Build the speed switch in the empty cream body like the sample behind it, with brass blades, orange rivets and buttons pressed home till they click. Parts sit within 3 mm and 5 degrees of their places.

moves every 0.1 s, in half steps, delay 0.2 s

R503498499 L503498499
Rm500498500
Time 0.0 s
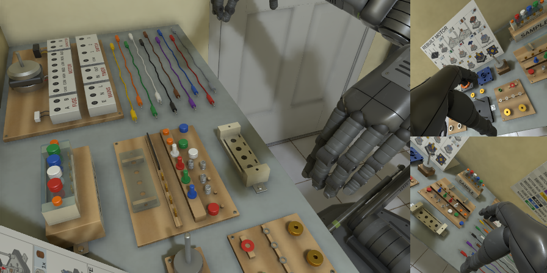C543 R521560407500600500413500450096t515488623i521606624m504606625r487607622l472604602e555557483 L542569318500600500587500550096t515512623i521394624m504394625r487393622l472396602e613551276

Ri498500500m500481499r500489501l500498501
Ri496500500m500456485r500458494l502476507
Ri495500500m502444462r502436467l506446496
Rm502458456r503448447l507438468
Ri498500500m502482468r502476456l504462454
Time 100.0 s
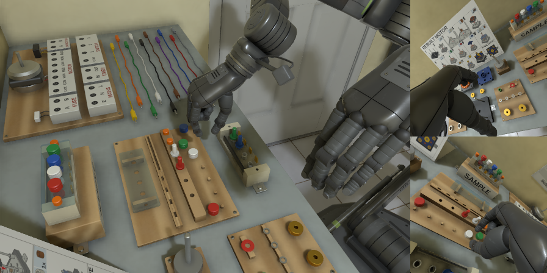C543 R498609373495600499404495471008t515530625i515563626m507543574r490540566l479539559e542550459 L541570318500600500587500550096t515512623i521394624m504394625r487393622l472396602e613551276

R453518493
R475520495
R490524497
R499522497
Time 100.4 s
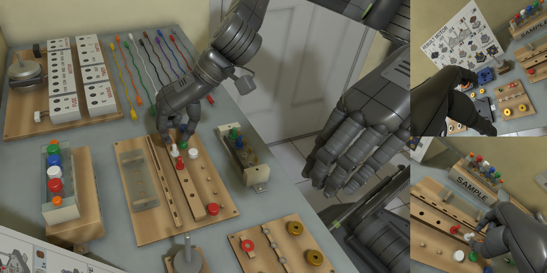C543 R485613372494600498405493471008t515530625i515563626m507543574r490540566l479539559e539552454 L541570318500600500587500550096t515512623i521394624m504394625r487393622l472396602e613551276

R503514499
hold
hold
hold
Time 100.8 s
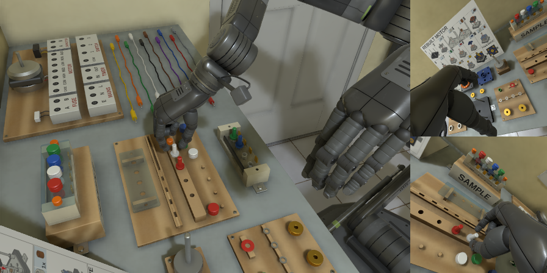C543 R484617371493600498405493471008t515530625i515563626m507543574r490540566l479539559e538554453 L542570318500600500587500550096t515512623i521394624m504394625r487393622l472396602e613551276

Rt501507500i501493500
R503496499
Ri501493500
Rt500506499i501493499
Rt500503499i501495499
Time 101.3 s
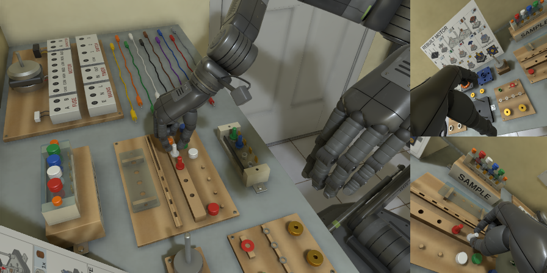C543 R484617371493600498405493471000t515535625i516558626m507543574r490540566l479539559e538554453 L542570318500600500587500550096t515512623i521394624m504394625r487393622l472396602e613551276

Rt500508497i501492497m500500498r500500498l500500498
Ri501492497m500500497r500500497
Rt501510497i501491497m500500497l501500497
R503492499m500500497r500500497
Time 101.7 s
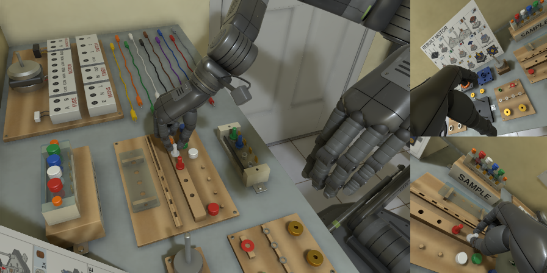C543 R484617371493600498405493471000t515536625i516556626m507543573r490540565l479539558e538554453 L542570318500600500587500550096t515512623i521394624m504394625r487393622l472396602e613551276

R503480499t502509498m500500497r500500497l501501498
R507472500m500500497l500500498
R514472499m500500497r500500497l500500498
R529478499m500500497l500500498
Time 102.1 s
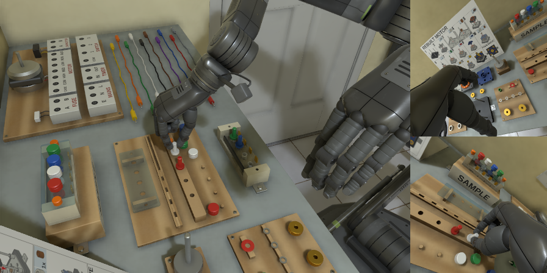C543 R484615371493600498405493471000t515537625i516556626m507544569r490540561l479540556e538554453 L541570318500600500587500550096t515512623i521394624m504394625r487393622l472396602e613551276

R546480497
R567484498m500501498r500501498l500501499
R587486498
R599488498e510486518
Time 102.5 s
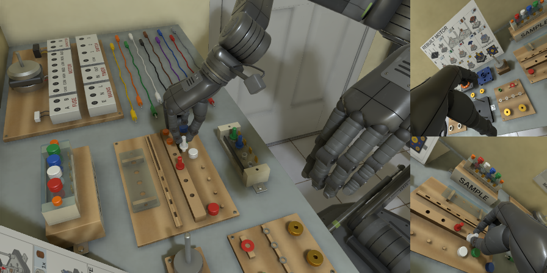C543 R490611371493600498405493471000t515537625i516556626m507544566r490540559l479540553e539552455 L541570318500600500587500550096t515512623i521394624m504394625r487393622l472396602e613551276

R604490497m500500499r500502499l500501499e508486507
R598496496e504486500
R584500496e502488497
R564504498
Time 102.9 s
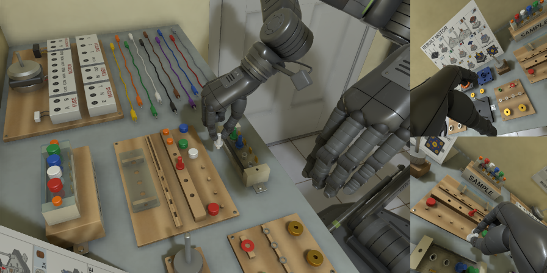C543 R509609371492600498405492471000t515536625i516556626m507545565r490542558l478541552e541549458 L542569318500600500587500550096t515512623i521394624m504394625r487393622l472396602e613550276

R542508500
R526510499500498500500
R511504497
hold
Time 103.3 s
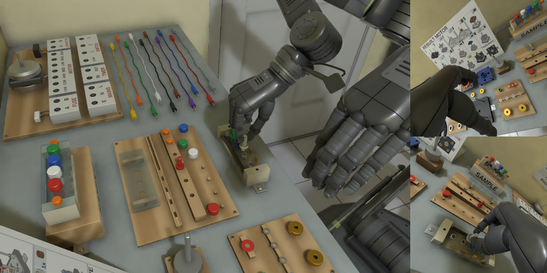C543 R520611371493600498405492471000t515536625i516556626m507545564r490542557l478541552e542548457 L542569318500600500587500550096t515512623i521394624m504394625r487393622l472396602e613550276

hold
hold
R503500499
R503504499
R501508498
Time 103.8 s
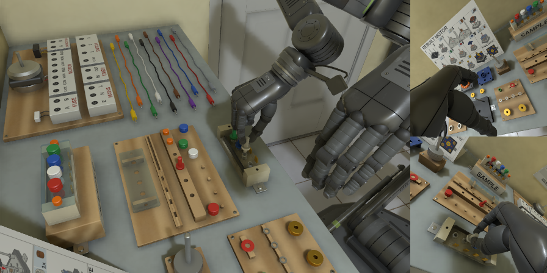C543 R521611371493600498405492470000t515536625i516556626m507545564r490542557l478541552e541548457 L542570318500600500587500550096t515512623i521394624m504394625r487393622l472396602e613551276

R501508498
R503508499t503509497i501492497
R503508499
R503508499
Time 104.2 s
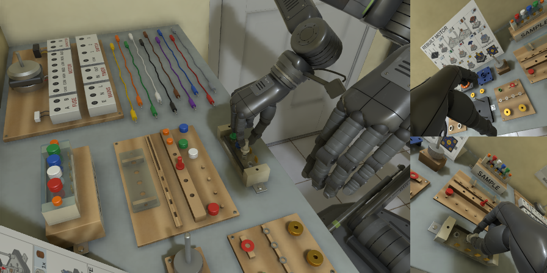C543 R521613371493600498405492470000t515536625i516556626m507545564r490542557l478541552e541549457 L541570318500600500587500550096t515512623i521394624m504394625r487393622l472396602e613550276

R503510499
R503508499
hold
hold
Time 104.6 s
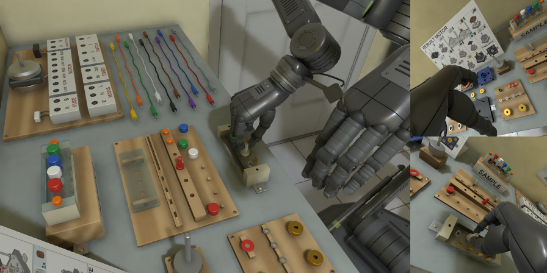C543 R521615371493600498405492470000t516537625i516556626m507545564r490542557l478541552e541550456 L542569318500600500587500550096t515512623i521394624m504394625r487393622l472396602e613550276

hold
Rt501505499i501495499
Rt500501500i500499500
Rt500499500i500501500
Rt500498500i500501500
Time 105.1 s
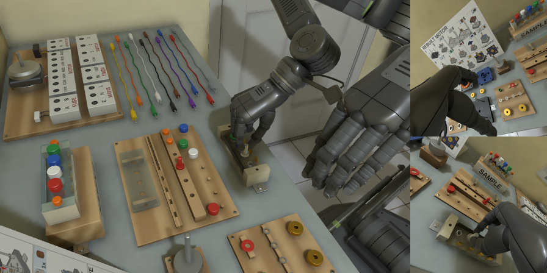C543 R521616371493600498405492470000t516536625i516556626m507545564r490542557l478541552e540550456 L542569318500600500587500550096t515512623i521394624m504394625r487393622l472396602e613550276

Ri500502499
Rt500497500i499503500
Rt500495500i499506500m500499503r500500502l500499502
Rt500496500i499505500m500498504l500499504
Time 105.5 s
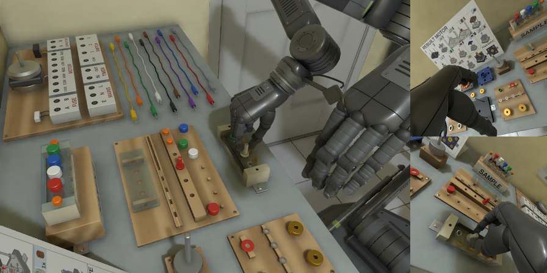C543 R521616371493600498405492470002t515534625i516558626m507545564r490542557l478541552e540550456 L542570318500600500587500550096t515512623i521394624m504394625r487393622l472396602e613550276

Rm500497505r500498506
Rm500500506l500500503
Rr499500503
Rm499501504r500500502l500500502
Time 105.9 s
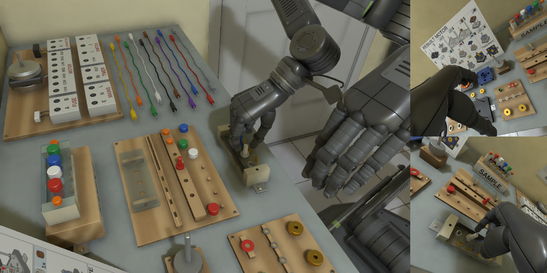C543 R521616371493600498405492470007t515530625i515563626m507542569r490541561l478540556e540550456 L542570318500600500587500550096t515512623i521394624m504394625r487393622l472396602e613550276

R503490499r500500502
R503478499m500500502
R497466498r500500502l501500501
R481464496l501499502
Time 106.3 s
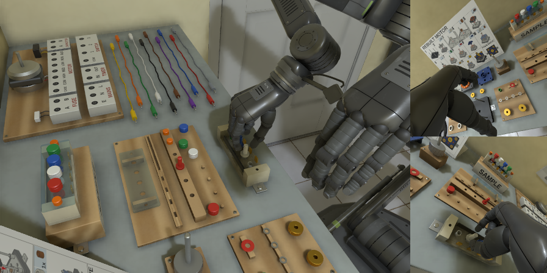C543 R521615371493600498405492470008t515530625i515563626m506543574r490541565l478540558e540550456 L541570318500600500587500550096t515512623i521394624m504394625r487393622l472396602e613551276

R461470491l501499501
R438480484
R416492478e491500476
R400502476e488502470
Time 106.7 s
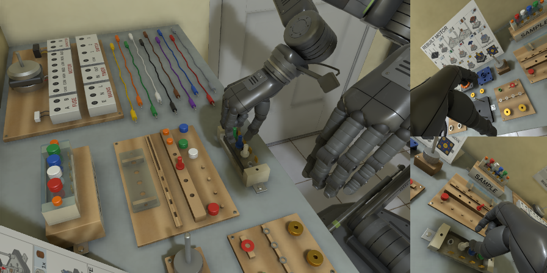C543 R515609369493600498405492470008t515530625i515563626m507543574r490541566l479539559e541548457 L542569318500600500587500550096t515512623i521394624m504394625r487393622l472396602e613550276

R399508475
R410510479
R430514484
R453516488
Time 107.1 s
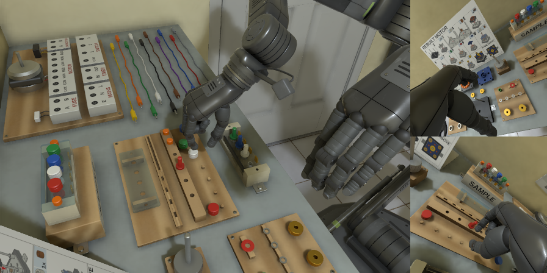C543 R496610364493600498405493470008t515530625i515563626m507543575r490541566l479539559e539549451 L541570318500600500587500550096t515512623i521394624m504394625r487393622l472396602e613551276

R475520492
R490524497
R500524500
R503514499
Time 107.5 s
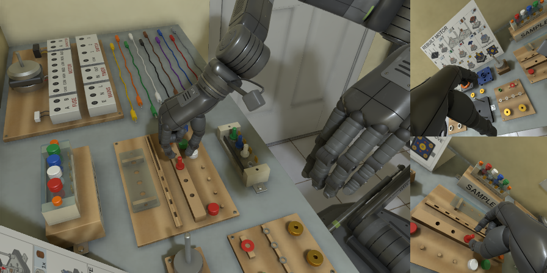C543 R487614362493600498405493470008t515530625i515563626m507543575r490541566l479539559e537552446 L542569318500600500587500550096t515512623i521394624m504394625r487393622l472396602e613551276

hold
hold
hold
Rt500507500i501494500
hold
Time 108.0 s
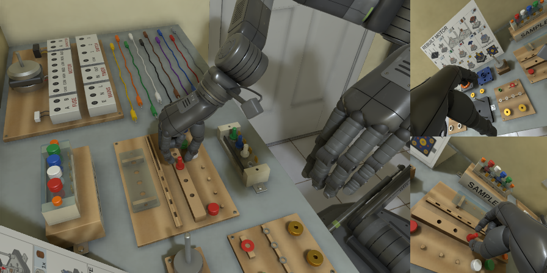C543 R487617362493600498405492470008t515530625i515563626m507543575r490541566l479539559e536553446 L542569318500600500587500550096t515512623i521394624m504394625r487393622l472396602e613551276

Ri501494500
Rt500506500i501494500
Rt500502499i500497499
Rt500506498i501494498m500500499r500500499
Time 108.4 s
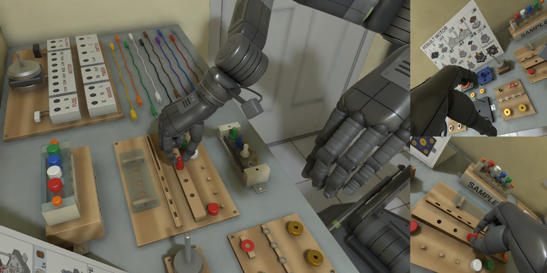C543 R487617362493600498405492470000t515536625i516558626m507543575r490541566l479539559e536553446 L542570318500600500587500550096t515512623i521394624m504394625r487393622l472396602e613551276

Rt500508497i501492497m500500497r500500497l500500497
hold
Rt501509497i501492497m500500497r500500497l501500497
Rm500500497r500500497l501501498
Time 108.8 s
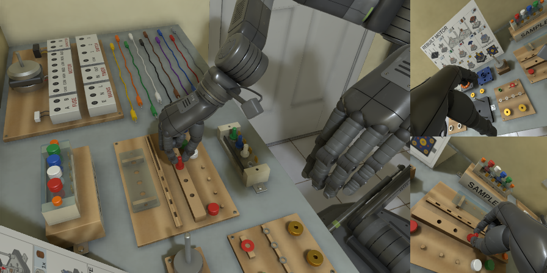C543 R487617362493600498405492470000t515537625i516557626m507543573r490541564l479539558e536553446 L541570318500600500587500550096t515512623i521394624m504394625r487393622l472396602e613551276

R503490499m500500497l501501498
R503478499t502508498m500500497r500500497l500500498
R509468501m500500497r500500497l500500498
R522470502
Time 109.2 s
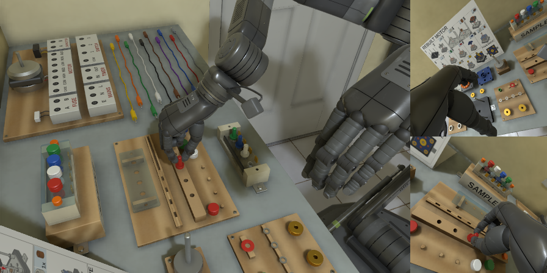C543 R487616362493600498405492470000t514537624i516557625m507543569r490541561l479540555e536553446 L541570318500600500587500550096t515512623i521394624m504394625r487393622l472396602e613551276

R546476502m500500497r500501498l500501499
R572480501e509482512
R592482501e511478513
R612486504m500501499r499501499l500501499
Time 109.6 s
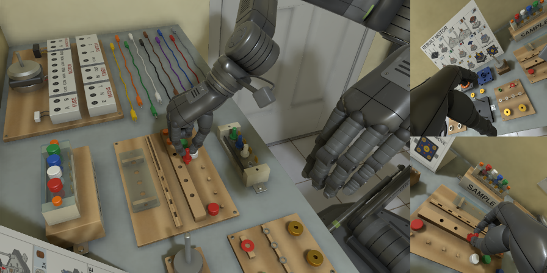C543 R493611363493600498405492470000t515537625i516556625m507543566r490541558l479541553e537551447 L541569318500600500587500550096t515512623i521394624m504394625r487393622l472396602e613551276

R614492505
R605496504
R582502502501502498500
R557508502
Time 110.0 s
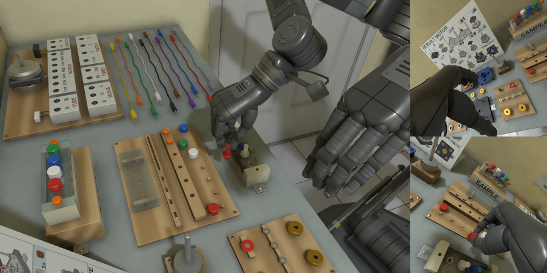C543 R513609364492600497405492470000t515537625i516556625m507544565r490542557l478542552e539547451 L542569318500600500587500550096t515512623i521394624m504394625r487393622l472396602e613551276

R532510501501500498500
R516506500
R507500500
hold
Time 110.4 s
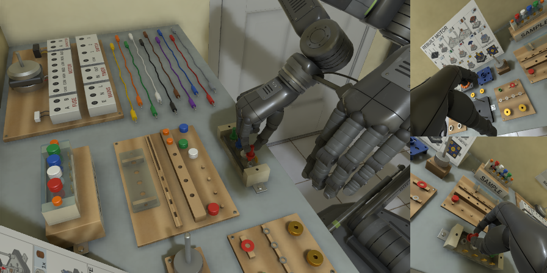C543 R523611364493600498405492471000t515537625i516556625m507544565r490542557l478542552e539547450 L542570318500600500587500550096t515512623i521394624m504394625r487393622l472396602e613551276

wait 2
R503502499
R504506498
R504510498
R503508499
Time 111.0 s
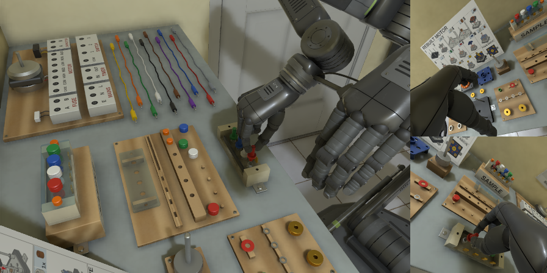C543 R523611364493600498405493471000t515537625i516556625m507544565r490542557l478542552e539547450 L542569318500600500587500550096t515512623i521394624m504394625r487393622l472396602e613551276

R503508499
R503508499t503509497i501493498
R503510499
R502510501e499500497
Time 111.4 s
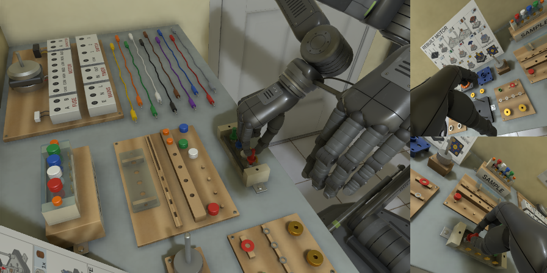C543 R523613364493600498405493471000t515537625i516556625m507544565r490542557l478542552e539548449 L542570318500600500587500550096t515512623i521394624m504394625r487393622l472396602e613551276

hold
R503500499
Rt501507498
hold
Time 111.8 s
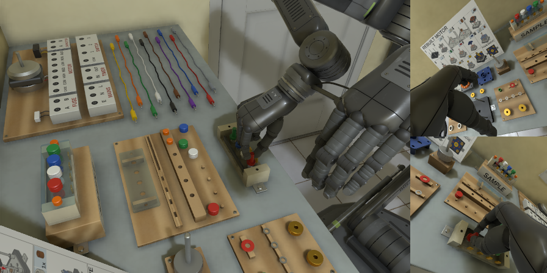C543 R523616364493600498405493471000t516538624i516557626m507544565r490542557l478542552e539548449 L541570318500600500587500550096t515512623i521394624m504394625r487393622l472396602e613551276

hold
hold
Rt501504499i501495499
R503498499t500501500i500499500
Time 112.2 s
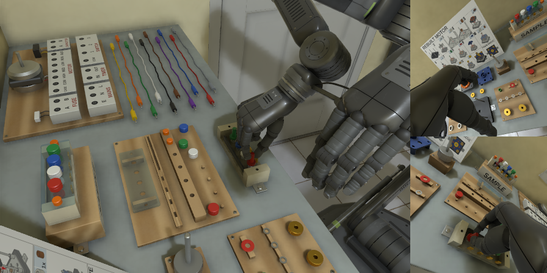C543 R523616364493600498405493471000t516538624i516557626m507544565r490542557l478542552e539548448 L542569318500600500587500550096t515512623i521394624m504394625r487393622l472396602e613551276

Rt500499500i500501500
Rt500499500i500502500
Rt500498500i499502500
R503496499t500497500i499503500
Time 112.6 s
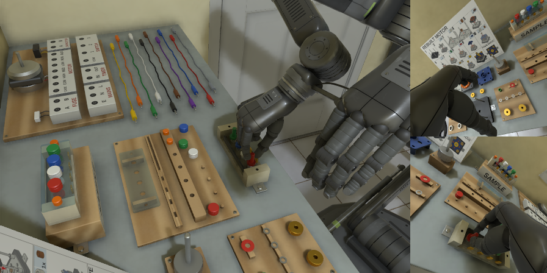C543 R523616364493600498405493471000t516536625i516558626m507544565r490542557l478542552e539548448 L542569318500600500587500550096t515512623i521394624m504394625r487393622l472396602e613551276

R503484499t500492499i499507499m500500502r500500502l500499502
R500470500t500488499i500512499m500501504l500498504
R485466498t500484500i500516500m499501504r500498506l500500503
R468472495t500482500i500517500m499501504r500499505l501499504
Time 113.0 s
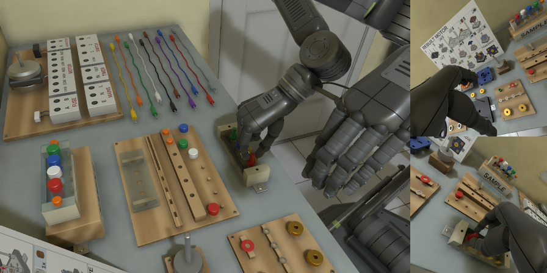C543 R524615364493600498405493471005t515533625i515561626m507544565r490542558l478541552e539548448 L541570318500600500587500550096t515512623i521394624m504394625r487393622l472396602e613551276

R442484489501498498500t500485500i500514500m500498506r500501504l501499504
R419494487m500499504r500500502
R400502485502498497500m500499503r500500502
R389506483500496496500i500501500l500500501e489512475
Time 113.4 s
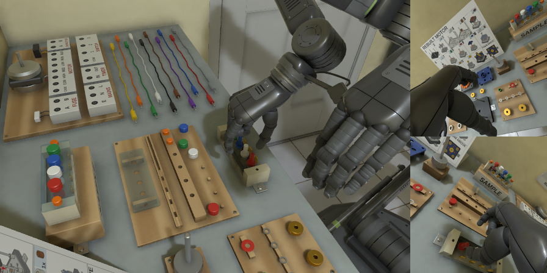C543 R517610363493600498405493470034t515513624i515581626m506545571r490541564l478540557e539547449 L542569318500600500587500550096t515512623i521394624m504394625r487393622l472396602e613551276

R386510484r500499501e487514467
R385514483501496498500m500500501e486520457
R386518484501496498500e483526450
R390516481499496497500
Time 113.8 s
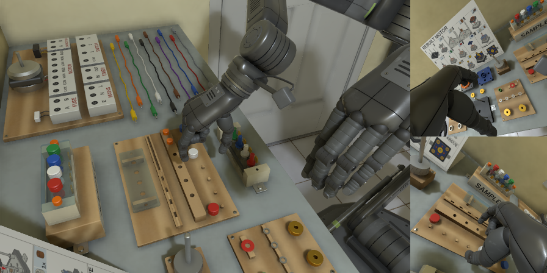C543 R496611360497600499405496468040t515509624i515584625m506544574r490541566l478539559e537549445 L541569318500600500587500550096t515512623i521394624m504394625r487393622l472396602e613550276

R404518485
R424518487500498500500
R450516491
R472514493
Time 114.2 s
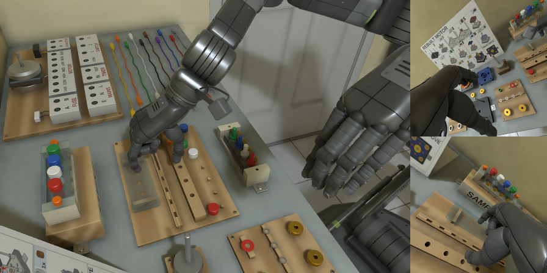C543 R474616356499600499406499466040t515509624i515584625m506544574r490540566l478539559e534555435 L541570318500600500587500550096t515512623i521394624m504394625r487393622l472396602e613550276

R490510497
hold
hold
hold
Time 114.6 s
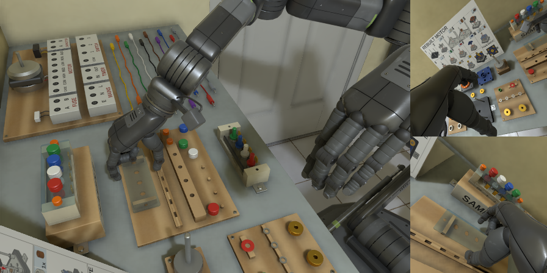C543 R467619355499600499406499466040t515509624i515584625m506544574r490540566l478539559e533558430 L541570318500600500587500550096t515512623i521394624m504394625r487393622l472396602e613550276

hold
R504504500
R504512500501500498500
R503516499
R501512498
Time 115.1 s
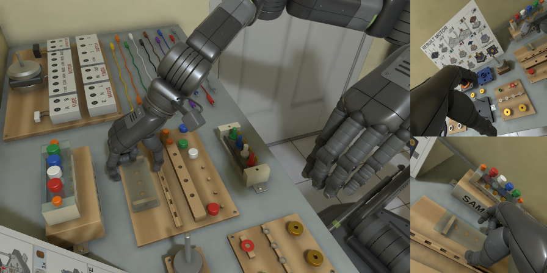C543 R467619355499600499406499466040t515509624i515584625m506544574r490540566l478539559e533558430 L542569318500600500587500550096t515512623i521394624m504394625r487393622l472396602e613550276

R503504499
hold
hold
hold
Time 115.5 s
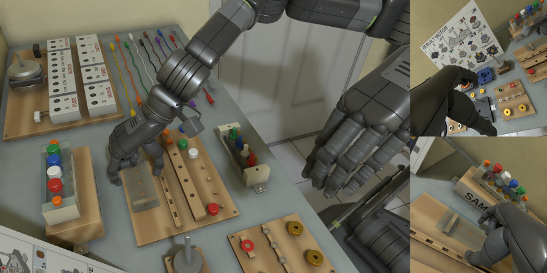C543 R467622355500600500406500465040t515509624i515584625m506544574r490540566l478539559e533560429 L541570318500600500587500550096t515512623i521394624m504394625r487393622l472396602e613550276

R503498499t500503500i500497500
Rt500505500i500495500
hold
Rt500504500i500495500
Rt500503500i500495500
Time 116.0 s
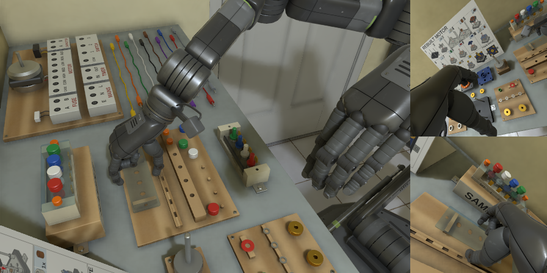C543 R467622355500600500406500466035t515512624i515581625m506544574r490540566l478539559e533560429 L541570318500600500587500550096t515512623i521394624m504394625r487393622l472396602e613550276

Rt500503500i500495500
Rt500499500i499500500
Rt500504500i500496500m500500499
Rt500507499i501493499m500500497r500500497l501500497
hold
R504494500t500508499i501492499m500500497r500500497
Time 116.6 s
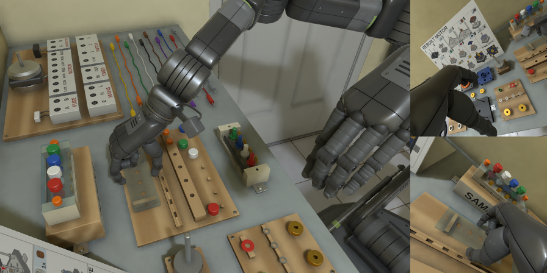C543 R467622355500600500406500466031t515515624i515577626m506544574r490540566l478539559e533560429 L542570318500600500587500550096t515512623i521394624m504394625r487393622l472396602e613550276

R508484502m500500497r500500497l501500498
R518474506m500500497l500500498
R541466513m500500497r500500497l500500498
R566466523m500500497l500500498
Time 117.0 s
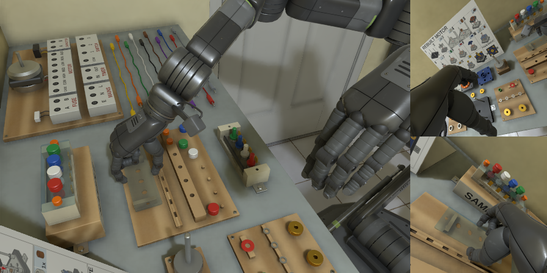C543 R467621355500600500406500466030t515515624i515576625m506544570r490540562l479539556e533559430 L541570318500600500587500550096t515512623i521394624m504394625r487393622l472396602e613550276

R587468533
R601470537m500500497r500501498l500501498e520468572
R612474539500500500500
R614478540
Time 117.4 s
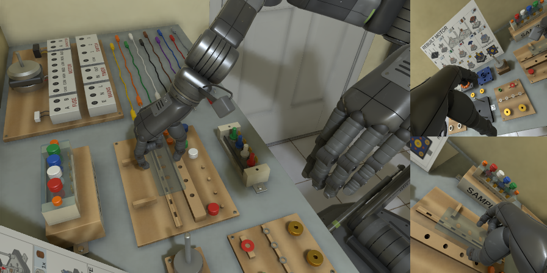C543 R480615360499600500406499466030t515515624i515576625m506544566r490540559l479540554e535554439 L542569318500600500587500550096t515512623i521394624m504394625r487393622l472396602e613550276

R612482539t501508500r500502499l500501499
R609484537
R596488534e521492547
R581494528e516494535
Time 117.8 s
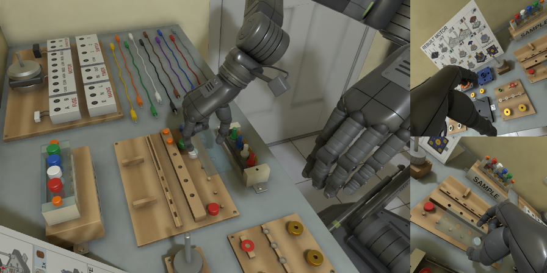C543 R502611368499600499406499466030t515515624i515576625m506544565r490541558l478541552e539550453 L542569318500600500587500550096t515512623i521394624m504394625r487393622l472396602e613551276

R558500520e510500522
R538504511e504502509
R518504506
hold
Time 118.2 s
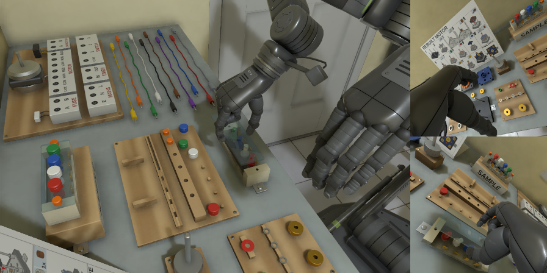C543 R516611374499600499406499466030t515515625i515576625m506544565r490542557l478541552e543550461 L542569318500600500587500550096t515512623i521394624m504394625r487393622l472396602e613551276

R503500499
hold
hold
R505498499
R509500496
